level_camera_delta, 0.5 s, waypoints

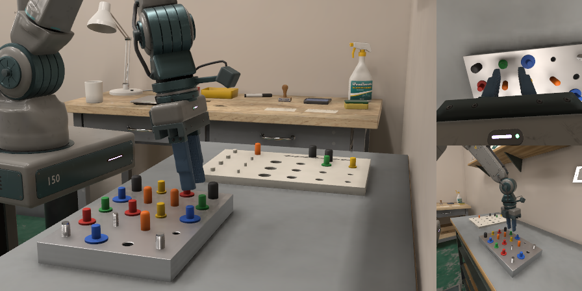R -39 234 825, 17 98 -6, -31 -1 -95, 31. Camera 315, 0 22 98, 100 0 0

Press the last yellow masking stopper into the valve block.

R648500645501500500500
